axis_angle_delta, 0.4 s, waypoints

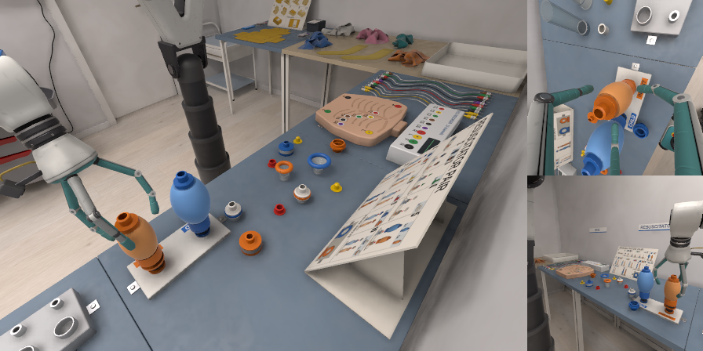R 435 -464 149, 39 10 -91, -88 34 -34, 96, tips 0 -54 200, 47 28 200, -47 27 199. Base. Camera 844 -484 540, -54 52 -67, 73 68 -6

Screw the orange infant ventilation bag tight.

position: 0.4 0.0 -0.5; rotation: -0.32 0.18 0.93 48.3; gripper: 9.4; thumb: 0.0 0.1 0.0; index: -0.1 -0.1 0.0; middle: 0.2 -0.1 0.1
base: 0.0 0.0 0.0
